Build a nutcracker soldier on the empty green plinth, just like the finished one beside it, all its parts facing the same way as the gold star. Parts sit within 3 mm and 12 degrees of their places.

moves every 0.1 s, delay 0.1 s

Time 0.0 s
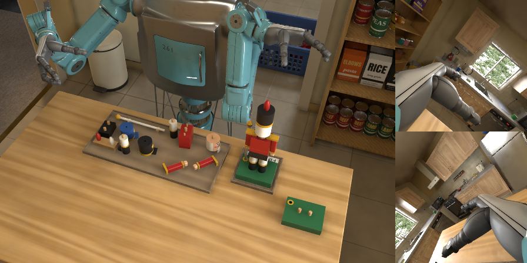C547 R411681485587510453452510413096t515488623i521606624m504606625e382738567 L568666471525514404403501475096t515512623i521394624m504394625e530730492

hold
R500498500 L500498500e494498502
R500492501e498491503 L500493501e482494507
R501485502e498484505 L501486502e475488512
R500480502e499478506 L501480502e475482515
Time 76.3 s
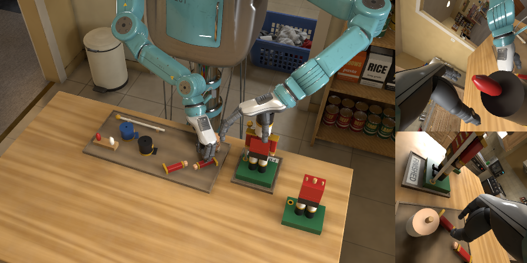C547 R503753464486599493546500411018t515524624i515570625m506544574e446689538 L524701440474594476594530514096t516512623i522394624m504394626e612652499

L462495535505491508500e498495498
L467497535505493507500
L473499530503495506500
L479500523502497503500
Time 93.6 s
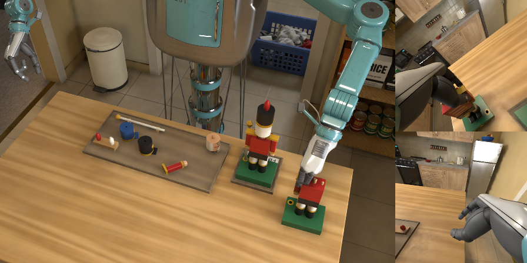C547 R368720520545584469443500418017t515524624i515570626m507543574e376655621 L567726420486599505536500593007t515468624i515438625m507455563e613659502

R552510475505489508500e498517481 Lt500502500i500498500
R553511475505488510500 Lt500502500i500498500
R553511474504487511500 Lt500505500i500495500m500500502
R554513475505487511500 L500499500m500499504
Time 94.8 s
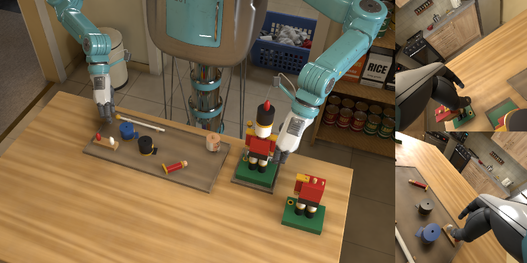C547 R436737488504600500502500400017t515524624i515570626m507543574e391686572 L545708431489595528531476592015t515474624i515432625m507457574e606654494

R554513475499485512500 L448490524519496497500
R554514475498486512500 L448491525519496497500
R553515475497486512500 L447491525518496497500
R553515475497487511500e545503465 L448490524517496498500e456496481
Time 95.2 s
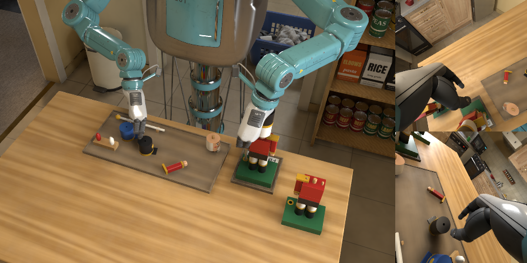C547 R459743477485599496523500403017t515524624i515570626m507543574e409691554 L522703443491584553524450583015t515474624i515432625m507457574e589654484

R553515476497488510500e547501468 L449489524516496498500e457495485
R551515476497488509500e549500473 L453489522514496498500e460496488
R542515480497491506500e543501481 L464491518509498499500
R532512485497494504500e535500488 L476493512504499500500
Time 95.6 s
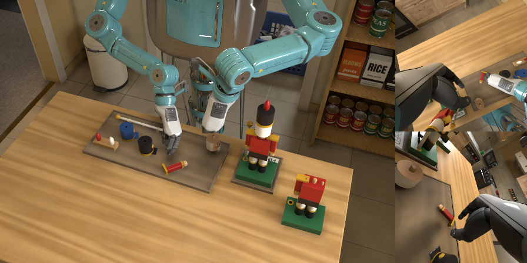C547 R479750466473596489539500408017t515524624i515570626m507543574e429691542 L503698452490573568519434573015t515474624i515432625m507457574e573652479

R521510490498496502500 L488496506
R512508494499498501500 L496498502
R505505497
hold
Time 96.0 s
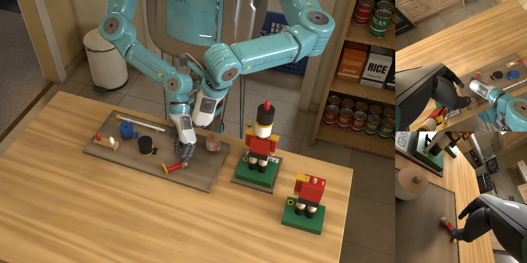C547 R485753463471595487542500409017t515524624i515570626m507543574e437691540 L499697454490572569518434572015t515474624i515432625m507457574e570652478

hold
hold
R499507499
R498514498
R497517498
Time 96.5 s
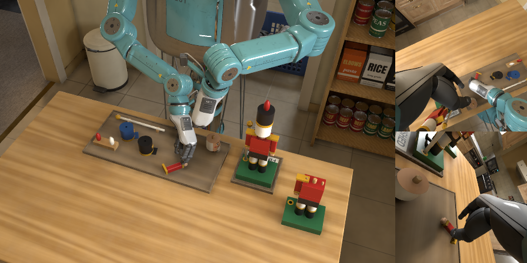C547 R485755463472595487542500409017t515524624i515570626m507543574e438692541 L499697454489572569518434572015t515474624i515432625m507457574e571652478

R497516499
R497515499
R498513499
R499508500
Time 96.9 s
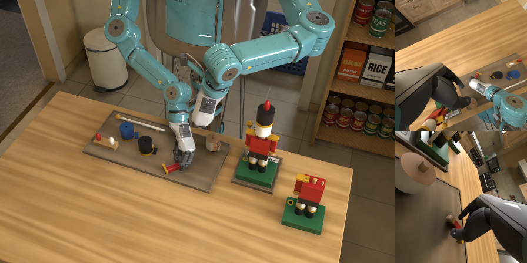C547 R484762462472595487542500409017t515524624i515570626m507543574e440694542 L499697454489572569518434573015t515474624i515432625m507457574e571652478

hold
R500500500
Rt500502500i500496500
Rt500504500i500493500
R500501499t500504500
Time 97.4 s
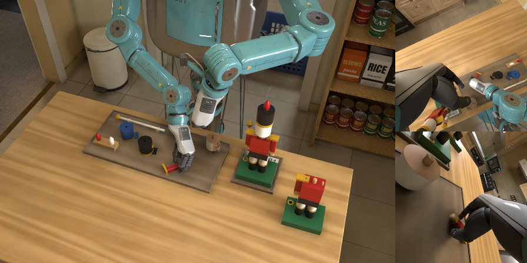C547 R484763462472595487542500409016t515525624i515568626m507543574e441694542 L499697454489572569518434572015t515474624i515432625m507457574e571652478

Rt500504500i501493499
R500500500t500504500i501493500
Rt500504500
Rt500504500i501495500
